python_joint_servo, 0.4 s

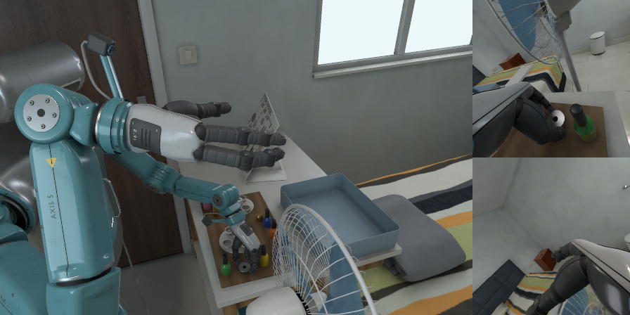R joints 85 39 -14 121 31 -108 116, 521 -299 641, 86 48 -18, 48 -87 -6, 96, tips 15 -12 123, 21 106 124, 4 106 125. L joints 37 14 -40 83 40 -61 4, 513 29 21, -14 -20 -97, -82 57 0, 20, tips 15 -21 124, 15 -70 125, 7 -44 73. Torso joints 318. Base. Camera 507 -663 805, 0 87 -50, 100 -3 -5
right.servo_j([1.484, 0.679, -0.248, 2.106, 0.544, -1.887, 2.023])
right.gripper.move(0.096)
right.move_thumb(0.015, -0.012, 0.123)
right.move_index(0.021, 0.106, 0.124)
right.move_middle(0.004, 0.106, 0.125)
left.servo_j([0.644, 0.237, -0.696, 1.445, 0.706, -1.067, 0.076])
left.gripper.move(0.020)
left.move_thumb(0.015, -0.021, 0.124)
left.move_index(0.015, -0.070, 0.125)
left.move_middle(0.007, -0.044, 0.073)
torso.move(0.318)
base.move(0.000, 0.000, 0.000)

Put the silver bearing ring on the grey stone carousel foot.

left.servo_j([0.647, 0.240, -0.695, 1.457, 0.706, -1.077, 0.083])
left.gripper.move(0.004)
left.move_thumb(0.016, -0.034, 0.122)
left.move_index(0.016, -0.058, 0.123)
left.move_middle(0.007, -0.044, 0.069)
